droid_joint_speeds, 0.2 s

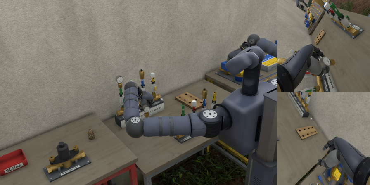R joints 98 81 -78 102 101 -72 -7, 503 -390 254, 0 1 -100, 87 49 0, 23, tips 15 21 124, 15 73 126, 6 43 74, -10 40 66, -22 39 59. L joints 94 64 -88 94 119 -65 -68, 547 266 181, 26 0 -97, -1 100 -1, 24, tips 15 -20 124, 15 -73 125, 7 -45 63, -10 -43 56, -22 -42 51. Torso joints 590. Base. Camera -756 1034 1173, 75 -42 -50, -53 -85 -8

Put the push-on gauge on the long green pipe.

[-0.03, 0.02, -0.02, 0.02, -0.01, 0.05, -0.01, 0.77, 0.000, 0.000, 0.000, 0.000, 0.000, 0.000, 0.000, 0.000, 0.000, 0.000, 0.000, 0.000, 0.000, 0.000, 0.000, 0.21, 0.14, 0.11, 0.68, -0.14, 0.04, 0.70, 0.91, 0.000, 0.000, 0.000, 0.000, 0.000, 0.000, 0.000, 0.000, 0.000, 0.000, 0.000, 0.000, 0.000, 0.000, 0.000, 0.020, 0.000, 0.000, 0.00]
